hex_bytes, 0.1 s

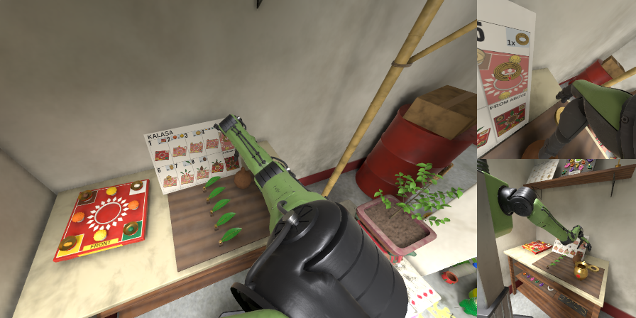R 28 609 650, 0 99 -11, 68 8 73, 96, tips 15 -12 123, 24 105 125, 6 106 125, -10 40 66. Base. Head -50 45. Camera 1531, 0 71 71, 100 0 0

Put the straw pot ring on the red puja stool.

7428F58AF7D17FF8A2000800800800800800800800800800800800800800800800800800
